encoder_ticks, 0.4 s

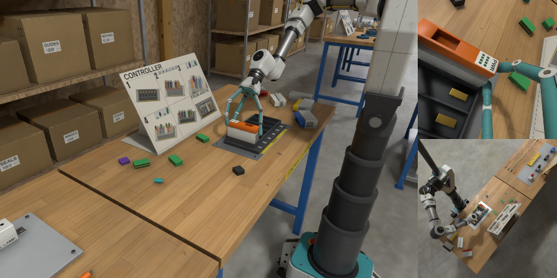R joints 92 33 -138 110 -3 3 160, 450 100 926, 3 73 -69, 100 -1 3, 88, tips 0 -114 192, 16 9 198, -16 9 199. Torso joints 460. Base. Camera -15 967 1398, 48 -74 -48, -83 -55 2
3097,2420,476,3295,2017,2083,3863,88,0,-114,192,16,9,198,-16,9,199,460,0,0,2048

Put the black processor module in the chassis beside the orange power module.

3100,2422,476,3293,2018,2086,3865,103,0,-129,184,18,11,199,-18,10,199,460,0,0,2048
